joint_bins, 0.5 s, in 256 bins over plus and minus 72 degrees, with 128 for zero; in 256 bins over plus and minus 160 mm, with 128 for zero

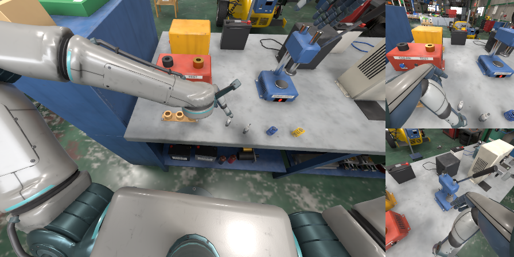R joints 149 40 59 71 73 115 -127, 576 -244 1296, 15 48 -87, 50 -79 -35, 93, tips 15 -10 122, 21 103 119, 4 105 123, -13 105 119, -28 101 98. L joints 143 26 56 129 55 52 -44, 460 -76 1052, 14 -62 -77, -94 -32 9, 65, tips 15 10 122, 16 -103 119, 6 -36 87, -9 -32 79, -18 -32 71. Torso joints 789. Camera 117 8 1429, 50 6 -86, 11 -99 0

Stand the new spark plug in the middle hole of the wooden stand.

128 128 128 128 128 128 128 255 128 128 128 128 128 128 128 128 128 128 128 128 128 128 128 121 124 124 130 111 129 141 112 128 114 124 127 142 125 128 128 128 128 128 128 128 128 128 128
